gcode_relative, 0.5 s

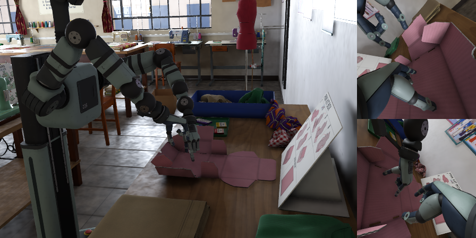R 528 -80 127, 17 5 -98, 71 69 16, 32, tips 13 8 105, 13 69 106, 5 37 63, -8 34 56. L 537 11 34, 0 -1 -100, -50 87 -1, 57, tips 13 9 103, 13 -85 105, 5 -36 63, -9 -34 56. Base. Camera 869 -1232 577, -27 92 -29, 96 28 -4

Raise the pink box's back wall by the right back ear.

T1 G91 G1 X61.3 Y-20.6 Z-7.4 A-6.7 B0.8 C21.1 S21.5
T1 M100 (thumb) 0.0 4.9 -0.9
T1 M100 (index) 0.5 -7.6 -1.2
T1 M100 (middle) 0.0 0.0 -1.4
T1 M100 (ring) 0.0 -0.1 -0.8
T2 G91 G1 X5.6 Y-24.2 Z-1.3 A0.9 B0.6 C31.7 S60.5
T2 M100 (thumb) -0.6 1.4 -0.5
